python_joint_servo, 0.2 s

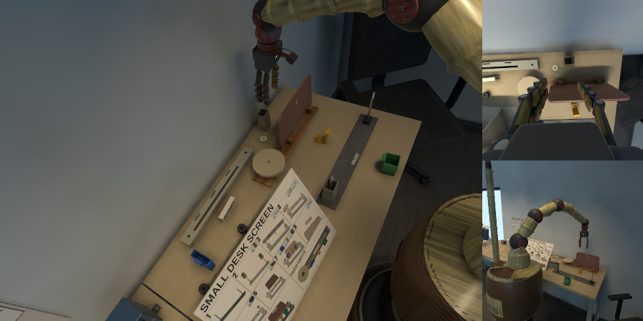R joints 20 36 18 63 3 57 -22, 744 -249 244, 10 0 -99, 1 -100 0, 68. Torso joints 249. Base. Camera 306 396 929, 43 -42 -80, -83 -53 -18
arm.servo_j([0.353, 0.628, 0.323, 1.099, 0.049, 0.993, -0.384])
arm.gripper.move(0.068)
torso.move(0.249)
base.move(0.000, 0.000, 0.000)

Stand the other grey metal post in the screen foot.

arm.servo_j([0.366, 0.789, 0.285, 0.951, 0.062, 0.987, -0.403])
